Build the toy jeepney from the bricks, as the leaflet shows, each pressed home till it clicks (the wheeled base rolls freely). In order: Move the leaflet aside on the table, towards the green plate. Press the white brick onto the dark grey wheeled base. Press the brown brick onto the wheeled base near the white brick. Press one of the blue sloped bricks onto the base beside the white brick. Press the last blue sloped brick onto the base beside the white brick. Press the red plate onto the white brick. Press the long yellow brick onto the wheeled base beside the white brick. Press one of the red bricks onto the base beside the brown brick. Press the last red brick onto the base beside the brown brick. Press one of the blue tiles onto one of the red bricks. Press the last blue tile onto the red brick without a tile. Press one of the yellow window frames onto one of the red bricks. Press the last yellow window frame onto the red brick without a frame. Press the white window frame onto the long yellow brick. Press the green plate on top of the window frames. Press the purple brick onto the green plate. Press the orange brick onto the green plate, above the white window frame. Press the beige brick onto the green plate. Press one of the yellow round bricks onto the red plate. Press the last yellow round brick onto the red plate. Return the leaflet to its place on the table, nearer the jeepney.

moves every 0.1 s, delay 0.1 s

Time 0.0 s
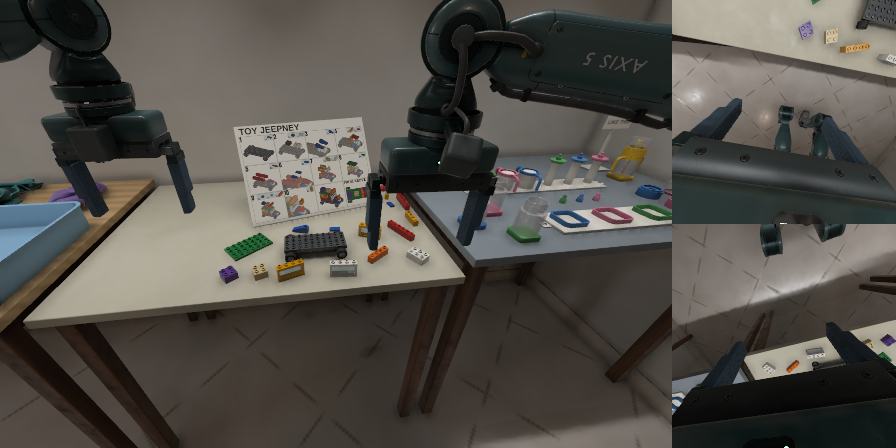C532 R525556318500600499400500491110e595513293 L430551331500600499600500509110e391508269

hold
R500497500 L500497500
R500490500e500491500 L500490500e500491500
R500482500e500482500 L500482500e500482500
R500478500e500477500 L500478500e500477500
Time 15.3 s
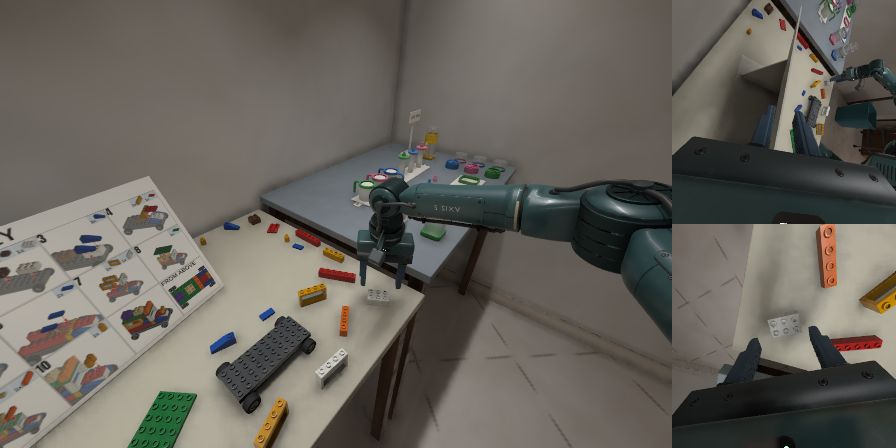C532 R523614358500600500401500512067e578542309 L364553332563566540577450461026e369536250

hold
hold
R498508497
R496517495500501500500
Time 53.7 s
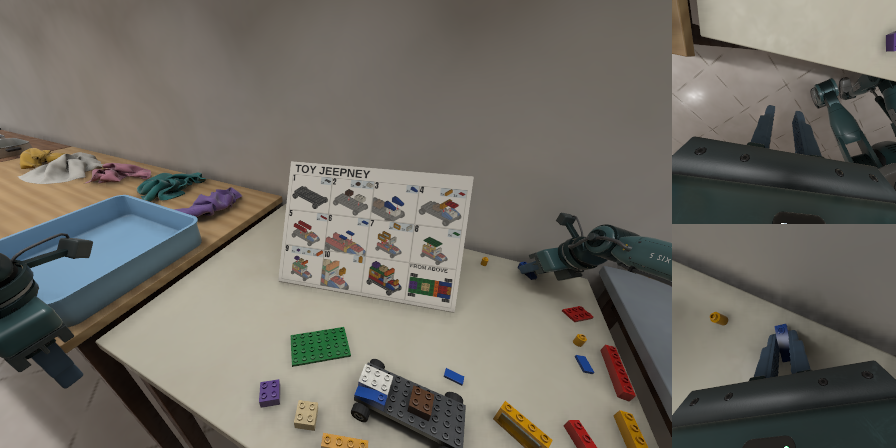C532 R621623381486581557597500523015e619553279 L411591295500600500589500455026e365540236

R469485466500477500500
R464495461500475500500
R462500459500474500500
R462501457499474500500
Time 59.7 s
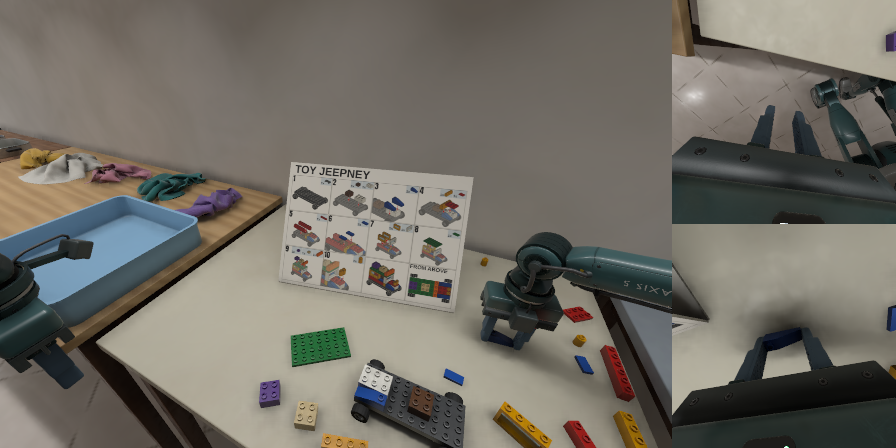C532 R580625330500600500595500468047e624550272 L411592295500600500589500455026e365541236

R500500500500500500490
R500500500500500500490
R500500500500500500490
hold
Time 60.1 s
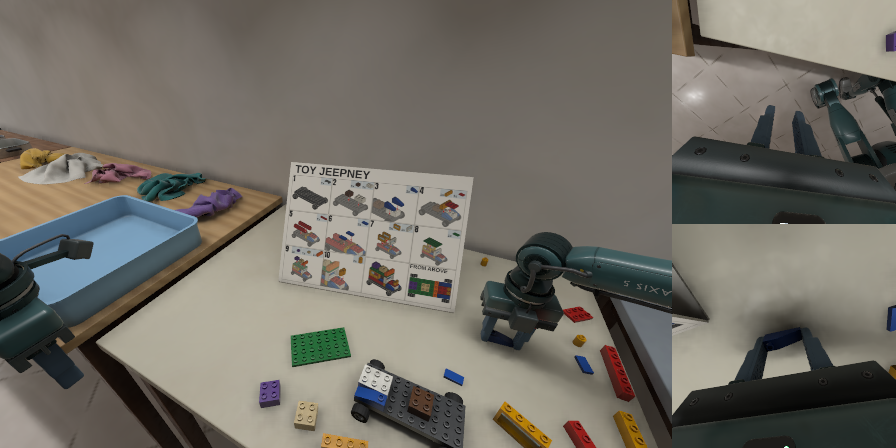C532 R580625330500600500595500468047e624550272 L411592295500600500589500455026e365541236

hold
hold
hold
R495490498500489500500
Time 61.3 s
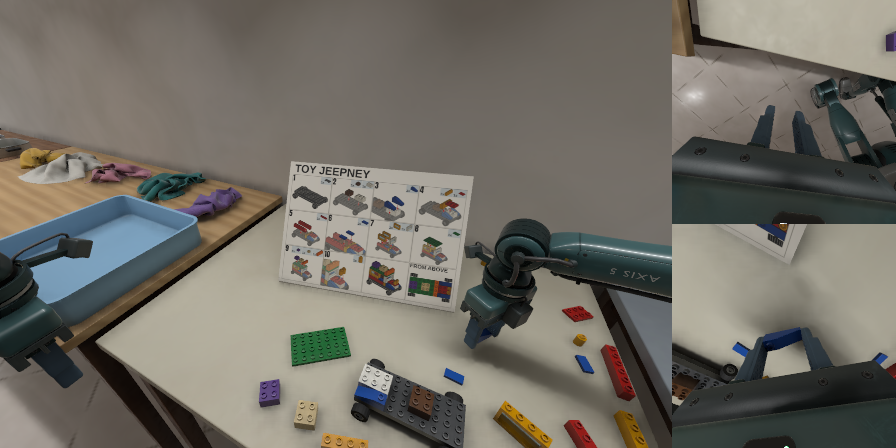C532 R564616325501600500585499552047e620547278 L411591295500600500589500455026e365541236

R477496493499468500500
R477496493500468500500
R477496493500468500500
R477496493499468500500e491496513
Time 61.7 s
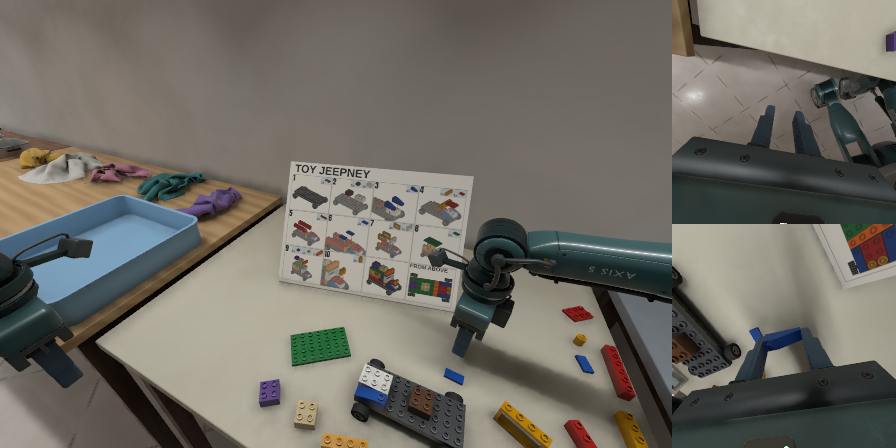C532 R554614322501600500552500585047e617547283 L411591295500600500589500455026e365541236

R477496493499467500500e488494513
R476496493500467500500
R477496493500468500500
R477495493500468500500
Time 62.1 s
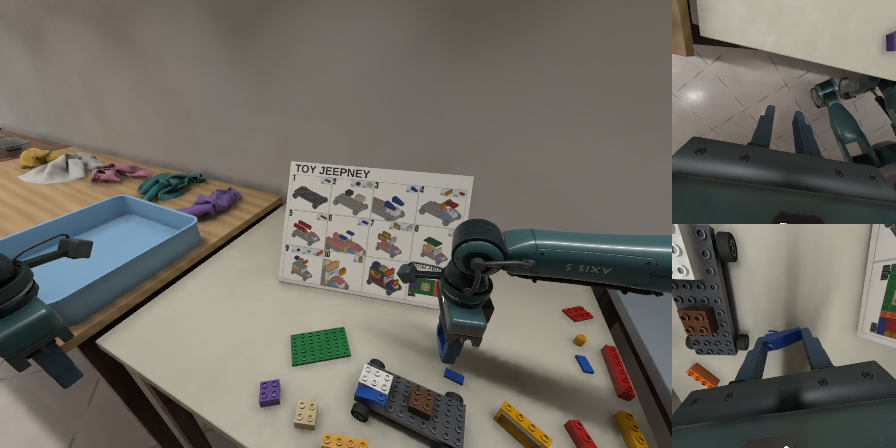C532 R544613319501600500506500600047e612545289 L411591295500600500589500455026e365541236

R477496493499468500500
R477497493499468500500
R477497493499468500500
R477496493500467500500e484495513
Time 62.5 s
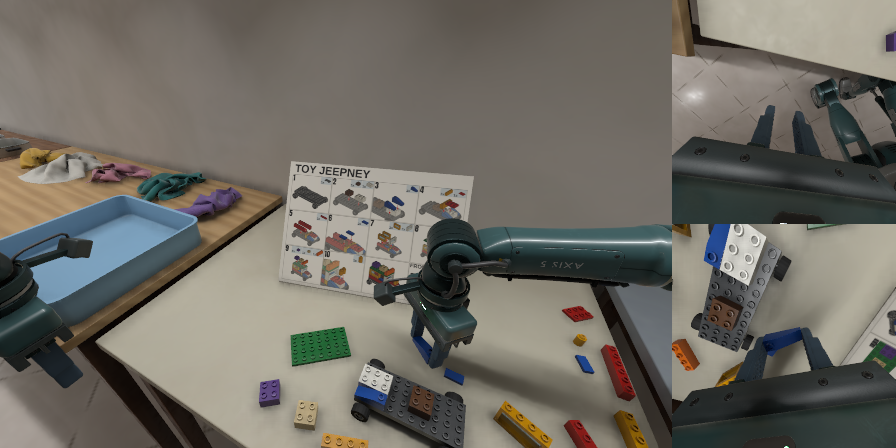C532 R535611316501600500460501592047e605545295 L411591295500600500589500455026e365541236

R477496493500467500500
R477496493500468500500
R476496493500468500500
R474496492500471500500
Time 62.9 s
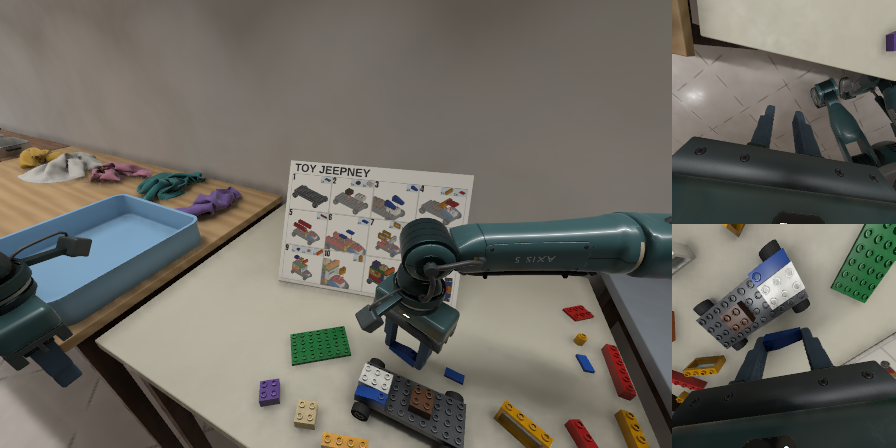C532 R525609313501600501422500563047e598543300 L411591295500600500589500455026e365541236

R474496492500475500500
R483497495500485500500
R494499498500494500500
R499500500
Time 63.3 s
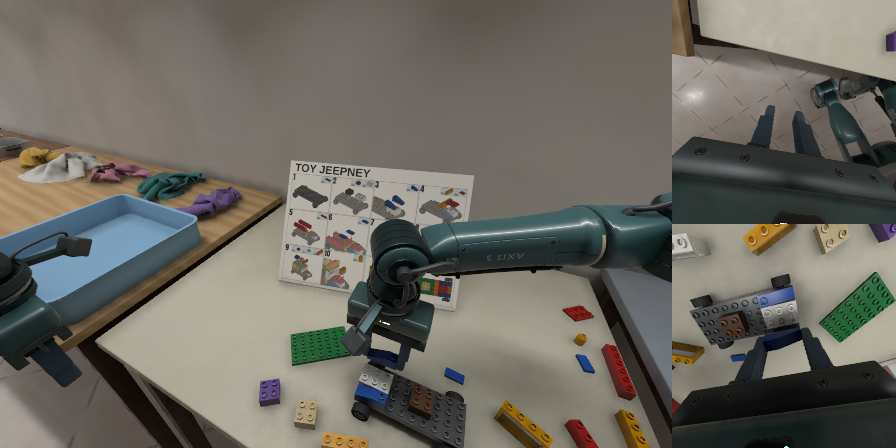C532 R518608310501600501409500542047e592542304 L411591295500600500589500455026e365541236

hold
R500501501
R501504502
R501509502499501501500
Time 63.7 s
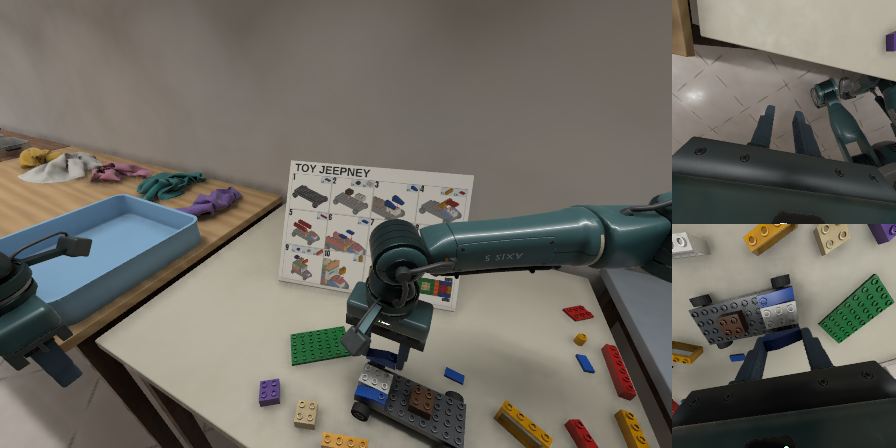C532 R517608311501600501409500542047e591543304 L411591295500600500589500455026e365541236

R500515502
R500518501
R500513500
R500506500
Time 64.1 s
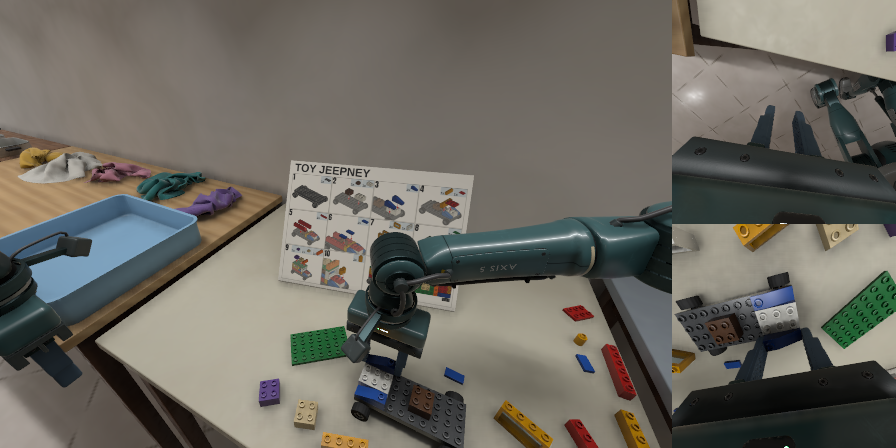C532 R517615311500600500409500542047e591546304 L411591295500600500589500455026e365541236

hold
hold
hold
R500500499
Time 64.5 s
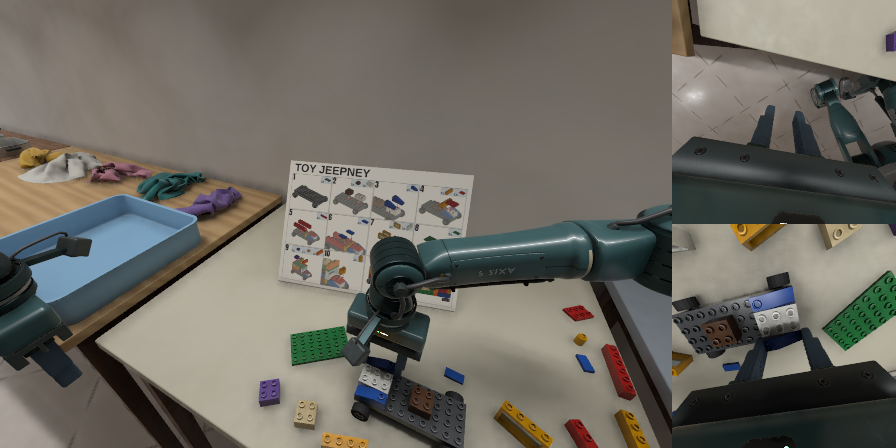C532 R517615311500600500409500542047e591547304 L411591295500600500589500455026e365541236

R499500498
R499502498
R500504499
R500508500
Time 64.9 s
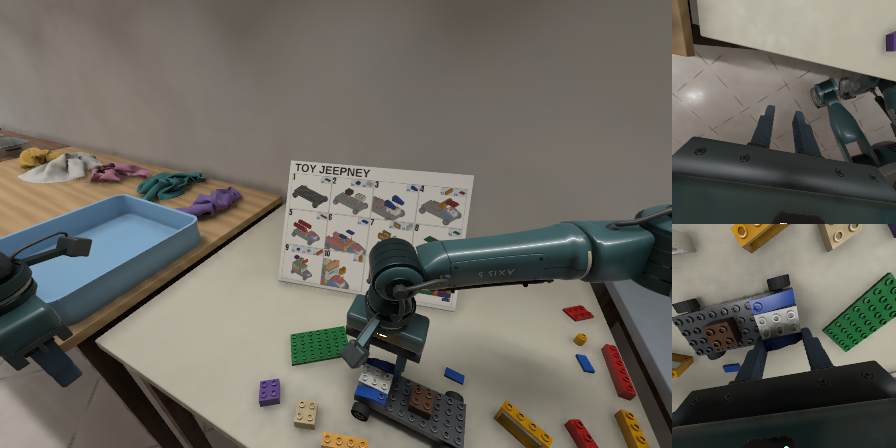C532 R517616311499600500409499542047e591547304 L411591295500600500589500455026e365541236

R501511500
R501511500e497501501
Re499502500
R501506499
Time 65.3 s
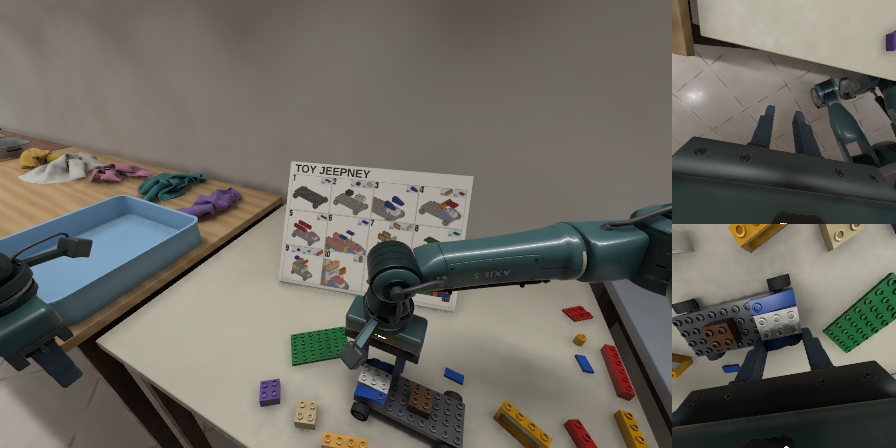C532 R517617311501600500409501542047e590547305 L411591296500600500589500455026e365541237

R501502499
R500501500
R500501500
hold
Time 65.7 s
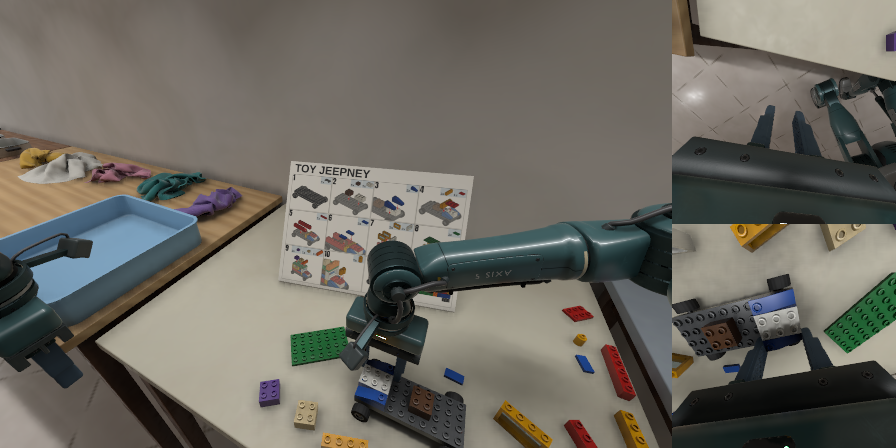C532 R517616311501600500409501542047e591547305 L411591295500600500589500455026e365541236

hold
hold
R499501500500499501510
R499501500500500501506
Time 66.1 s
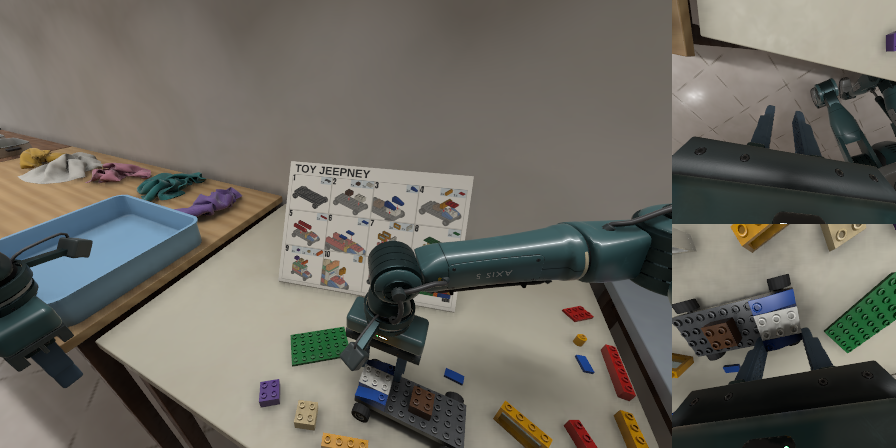C532 R517616311500600500409501542051e591547305 L411591295500600500589500455026e365541236

R500501500
hold
R500498500
R499484500
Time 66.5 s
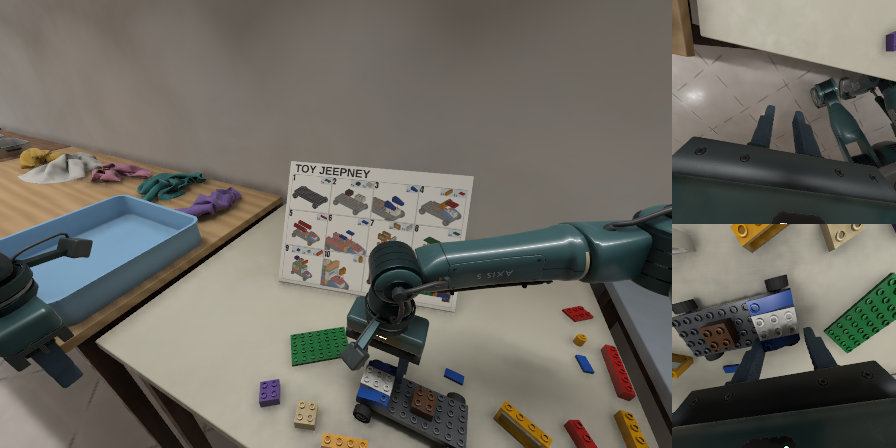C532 R517616311500600500409500542053e591547304 L411591295500600500589500455026e365541236

R497472502
R485480508
R474497513
R479510511500500499500
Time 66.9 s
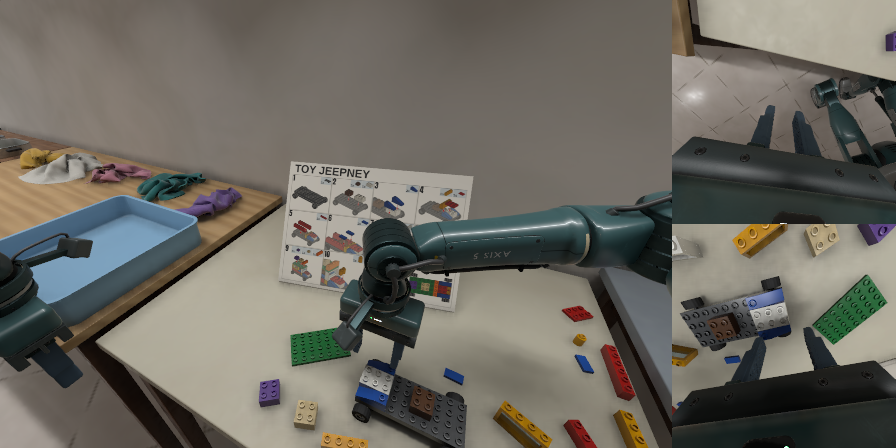C532 R512609314500600500409500542053e586544307 L411591295500600500589500455026e365541236

R492514505
R500515501
R501513499
R500509500
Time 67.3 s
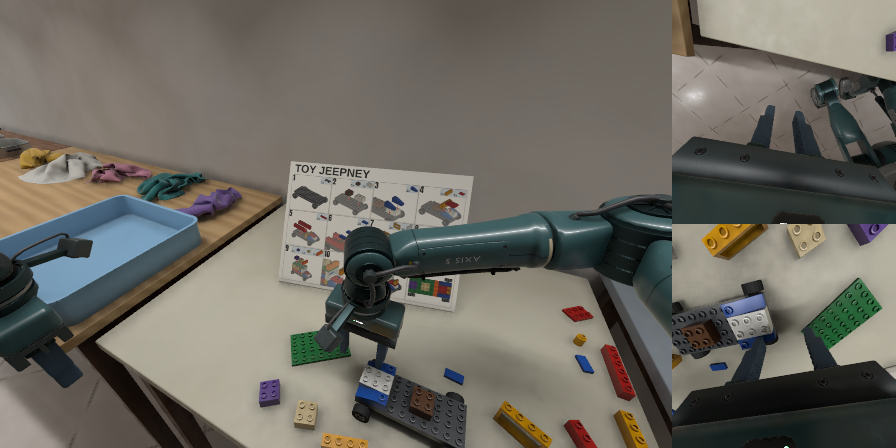C532 R509614315501600500409501542053e583546308 L411591296500600500589500455026e365541237

R500508499
R501503499
R500498499
R500497499
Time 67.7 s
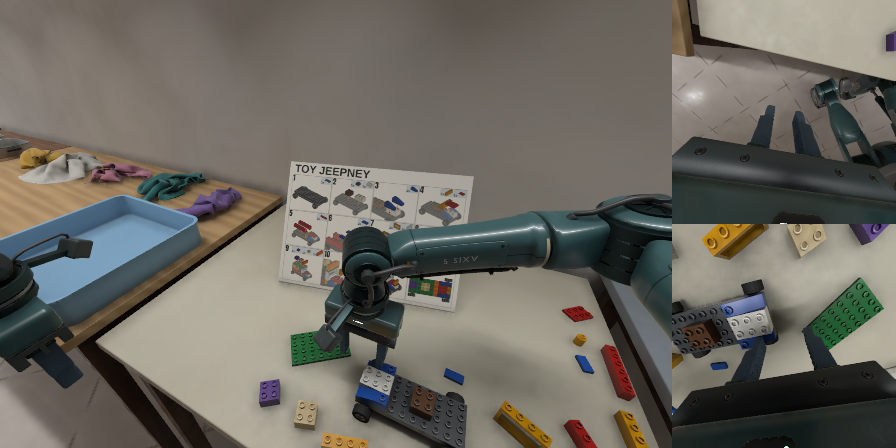C532 R510613315501600499409502542053e583546308 L411591295500600500589500455026e365541236

hold
hold
hold
R500486501
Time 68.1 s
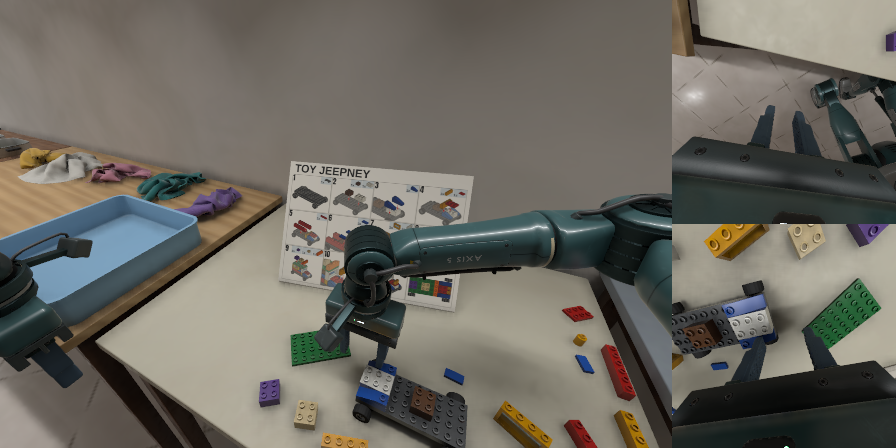C532 R510613315501600500409501542053e583546308 L411591295500600500589500455026e365541236

R503475501500501500500
R521481505500505500500e520487491
R541496511500509500500
R552503514500511500500
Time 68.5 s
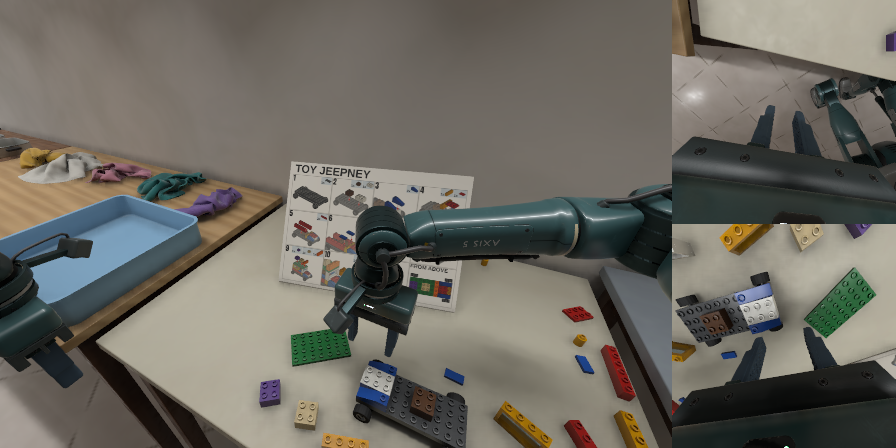C532 R518607317501600500413500548053e592542304 L411591295500600500589500455026e365541236

R552504514500512500500
R552503513500512500500
R552503513500511500500
R552504514500511500500
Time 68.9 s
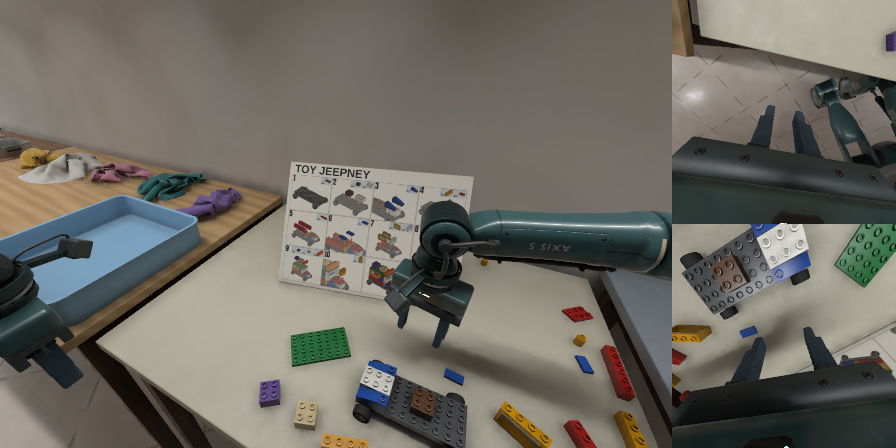C532 R540608323500600500422500563053e608544292 L411591295500600500589500455026e365541236

R551504514500512500500
R552503514500512500500
R552503513500511500500e519500475
R552503514500511499500e517499476
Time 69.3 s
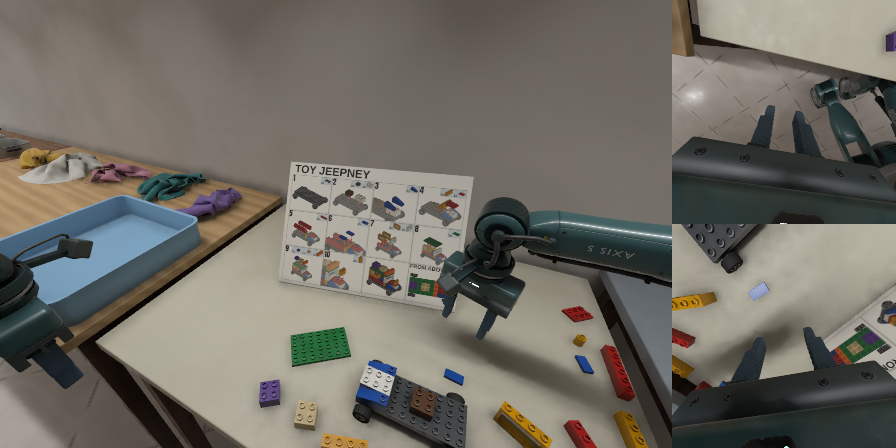C532 R562610329500600500434500575053e619545280 L411591295500600500589500455026e365541236

R551503514500512499500e514500479
R551503514500512500500e511502482
R552503514500511500500
R552504513500511500500
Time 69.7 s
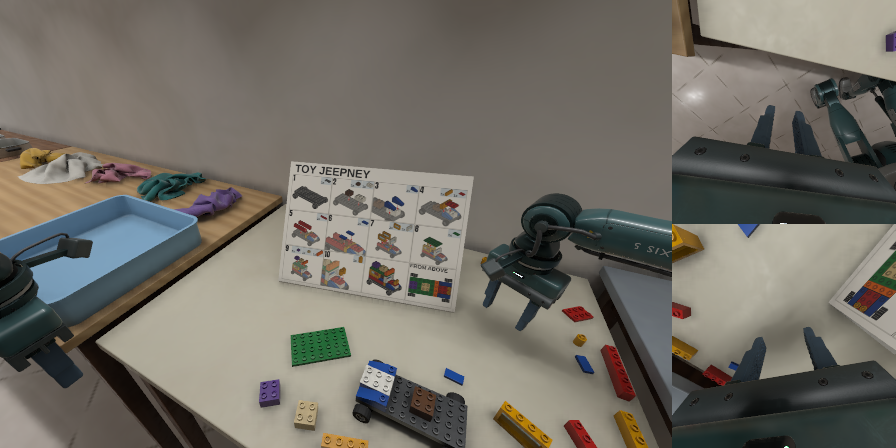C532 R584611335500600500448500585053e624545272 L411591295500600500589500455026e365541236

R551503513500512500500
R551503513500512499500
R552503514500511499500
R552503514501511500500
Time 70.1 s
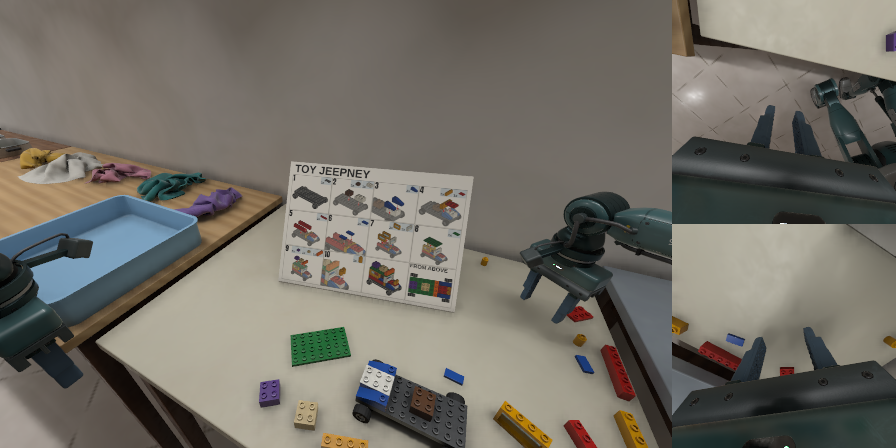C532 R606612341500600499463501593053e625546270 L411591295500600500589500455026e365541236

R551503514501511500500
R551503514500511499500
R547502514500509499500e493499514
R530501508
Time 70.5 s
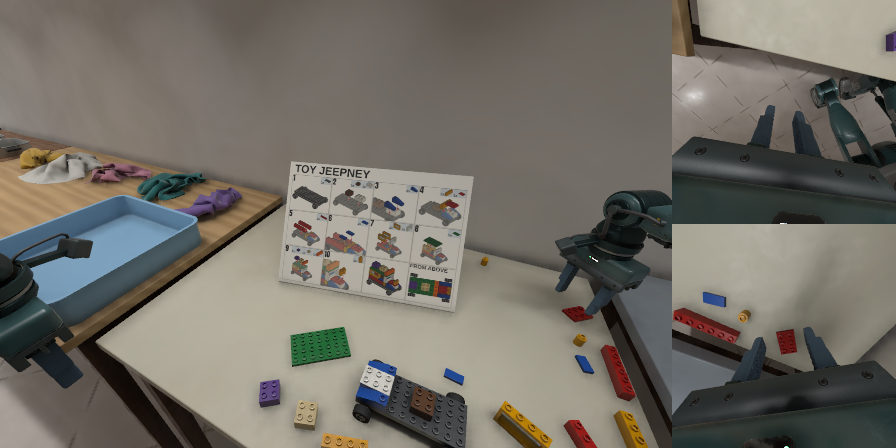C532 R628614347500600499478501598053e624547273 L411591295500600500589500455026e365541236

R511500503501502500500
hold
hold
hold
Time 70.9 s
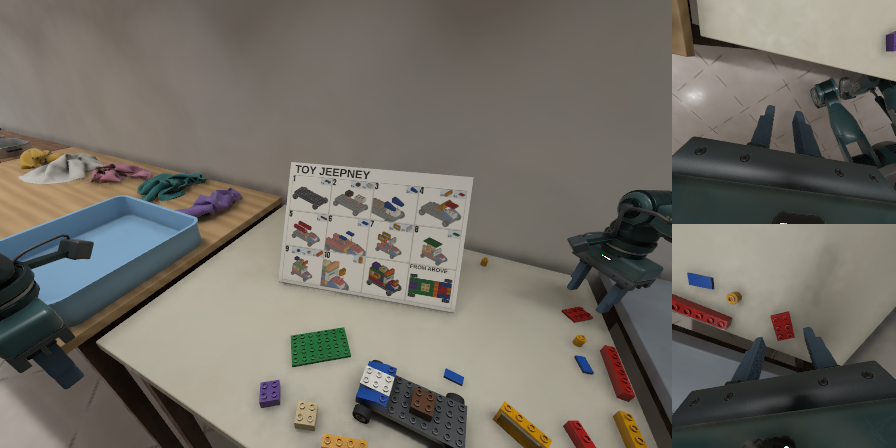C532 R631614348500600500480500598053e623547274 L411592295500600500589500455026e365541236

hold
R500517499
R500532499500499499500
R501531499
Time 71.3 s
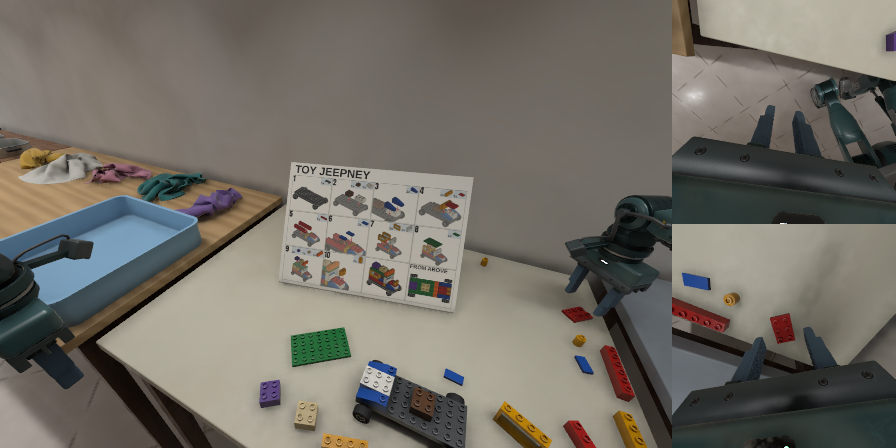C532 R631621348500600500479500598053e623549275 L411592295500600500589500455026e365541236

R500518500
R500509500
R500505500
hold
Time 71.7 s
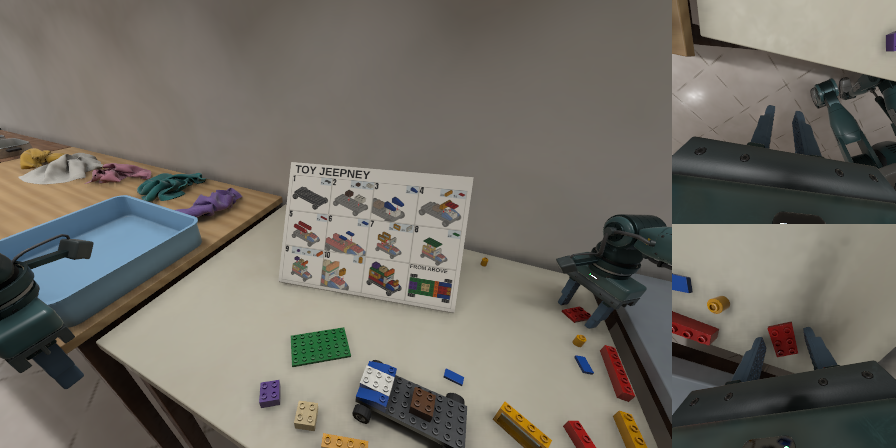C532 R631626347501600500479500598053e622551275 L411592295500600500589500455026e365541236

hold
R500500500500500500460
R500500500500500500460
R500500500500500500460
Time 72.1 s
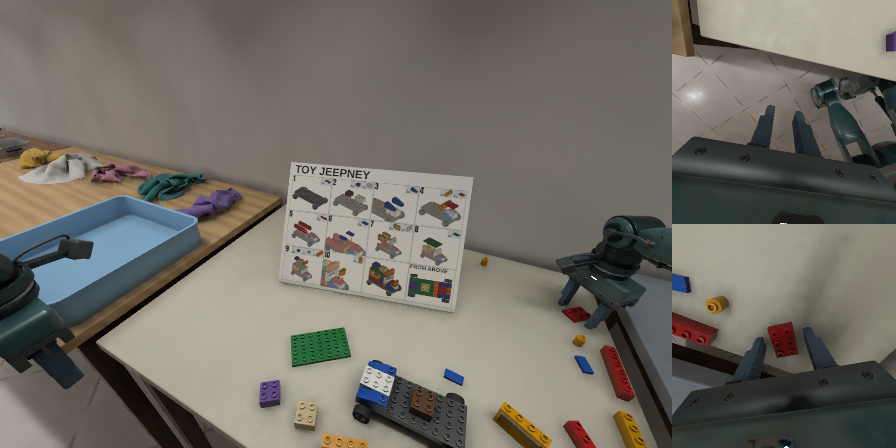C532 R631626347501600500479500598043e622551275 L411592295500600500589500455026e365541236

R500500500500500500460
R500500500500500500466
hold
hold
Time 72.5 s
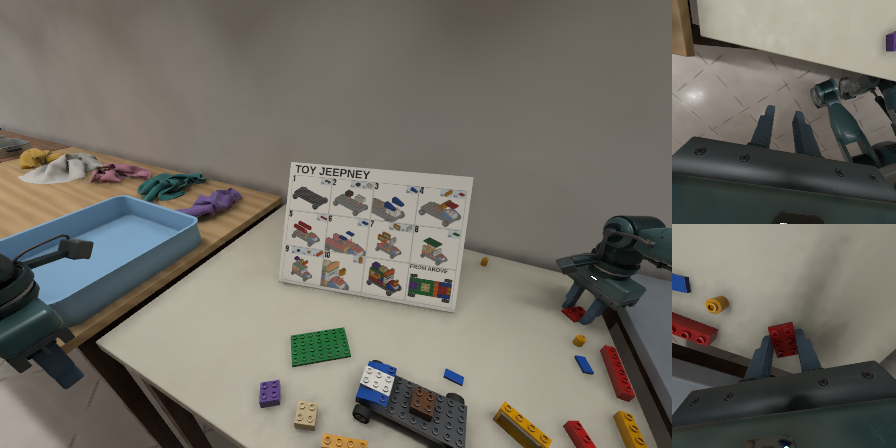C532 R631626347501600500479500598031e622551275 L411592295500600500589500455026e365541236

hold
R484489494500503500500
R468479489500506500500
R457480484500507500500
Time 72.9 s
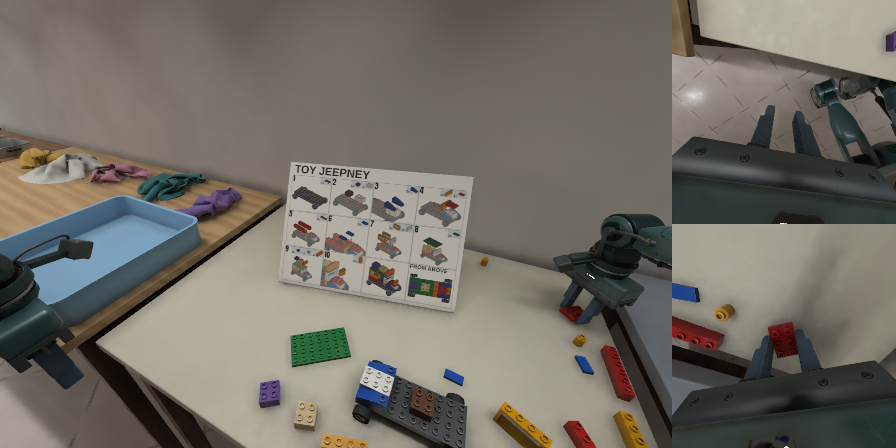C532 R624622345501600500483500599031e624549272 L411592295500600500589500455026e365541236

R452488482499508501500
R449493482499509501500
R449493482500509500500
R449494481500508500500e501495499 Le500500499
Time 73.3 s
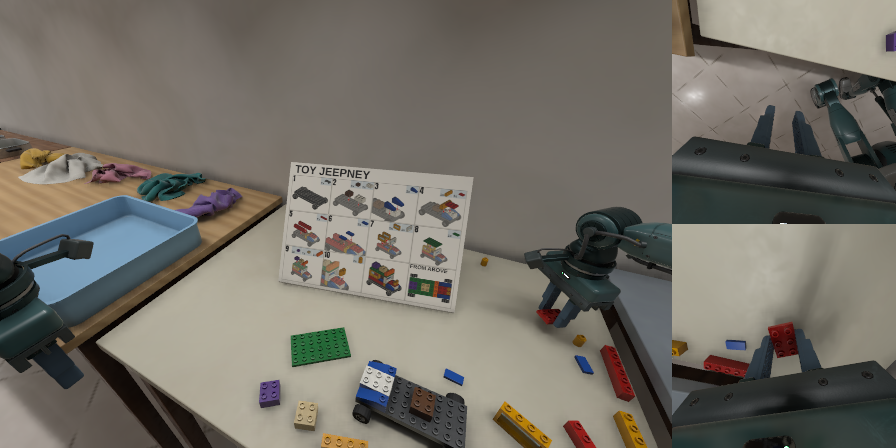C532 R604617338501600500495500600031e627548267 L411592295500600500589500455026e365541236

R449495481500508500500
R448495482500508501500
R448495482499508500500
R449495482499509500500
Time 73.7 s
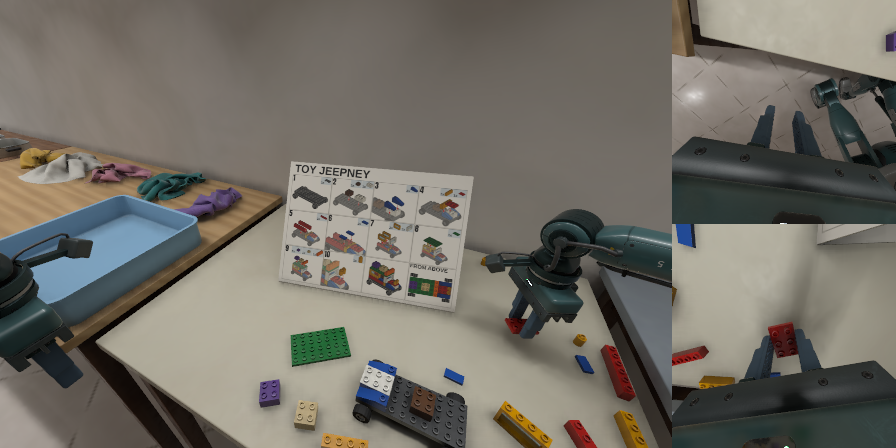C532 R582615329501600500507500600031e625546270 L411591295500600500589500455026e365540236

R449495482500509500500
R449495482500509500500
R448495482500508500500e485496524
R449495482500508500500e481494527
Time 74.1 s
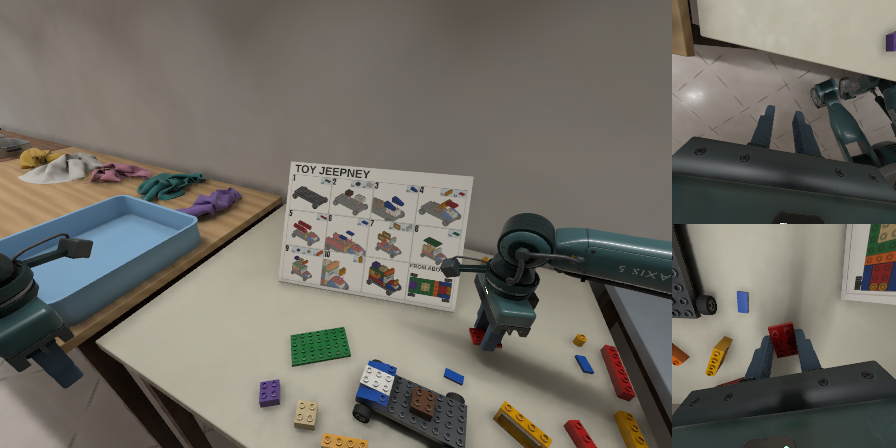C532 R560613321502600500519500598031e620546279 L411591295500600500589500455026e365540236

R449495482500508501500
R449495482500509501500
R448494482500509500500
R449495481500509500500
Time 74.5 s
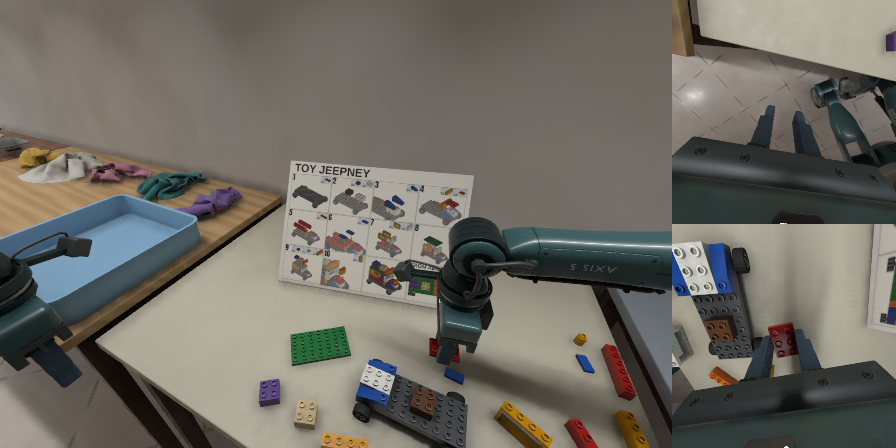C532 R538610313502600500531500595031e609544292 L411591295500600500589500455026e365540236

R448495481500508500500
R449495482500507500500e455496530
R452496483500507500500e455495526
R470497489
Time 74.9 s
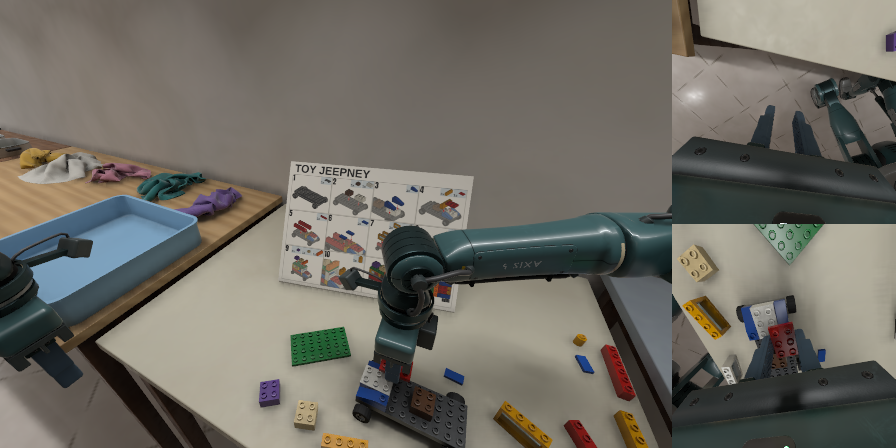C532 R517609305502600500541499591031e590544305 L411592295500600500589500455026e365540236

R489499496
hold
hold
hold
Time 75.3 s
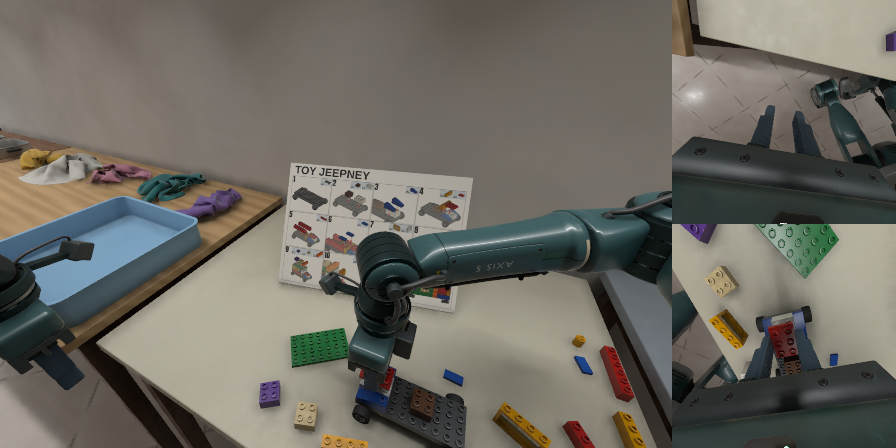C532 R514608304502600499542500591031e588544306 L411592295500600500589500455026e365541236

hold
R502505501500500501500
R502510501
R501509501500500501500
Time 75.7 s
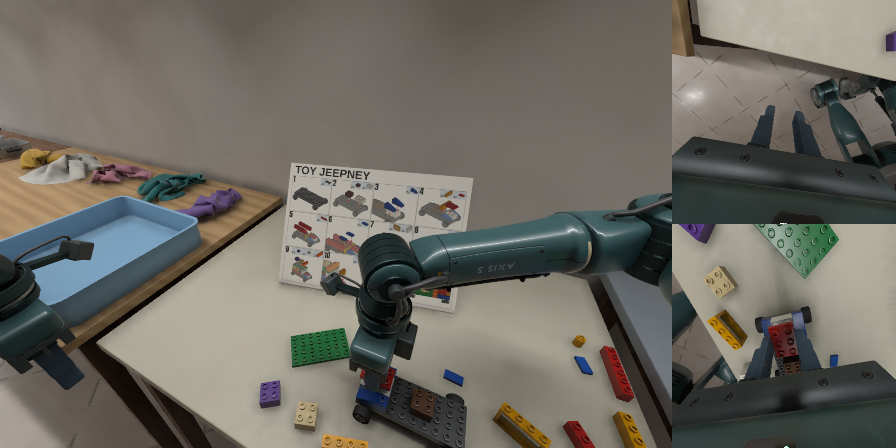C532 R514610305501600499542500591031e589545306 L411592295500600500589500455026e365541236

R500505501
hold
hold
hold
